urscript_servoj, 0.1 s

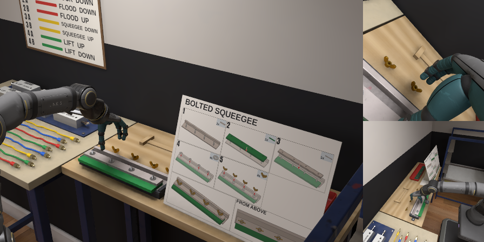R joints -58 22 -53 91 15 39 5, 557 123 88, 0 0 -100, 100 0 0, 65, tips 13 0 105, 18 77 105, 4 79 105. Torso joints 442. Base. Camera -307 -802 784, 71 54 -45, 60 -80 -2
servoj([-1.0161, 0.3766, -0.9223, 1.5884, 0.2535, 0.6879, 0.0829])
rq_move(49)
set_thumb([0.013, 0.000, 0.105])
set_index([0.018, 0.077, 0.105])
set_middle([0.004, 0.079, 0.105])
set_torso([0.442])
set_base([0.000, 0.000, 0.0000])

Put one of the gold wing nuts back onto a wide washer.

servoj([-0.8755, 0.5920, -0.8239, 1.3203, 0.3686, 0.7633, 0.0995])
rq_move(114)
set_thumb([0.013, 0.012, 0.105])
set_index([0.018, 0.066, 0.105])
set_middle([0.004, 0.067, 0.105])
set_base([0.000, 0.000, -0.0001])
